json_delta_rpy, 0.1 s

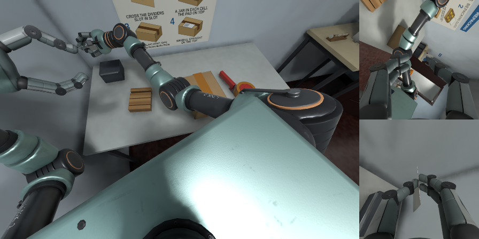R 801 42 241, 64 72 -25, 47 -11 88, 0, tips 0 -8 145, 12 6 146, -12 6 147. L 428 40 401, 11 -90 -43, 41 -36 84, 40, tips 0 29 146, 12 -28 147, -12 -28 147. Base. Camera 106 -33 589, 36 -24 -90, -54 -84 0

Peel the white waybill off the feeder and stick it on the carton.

{}
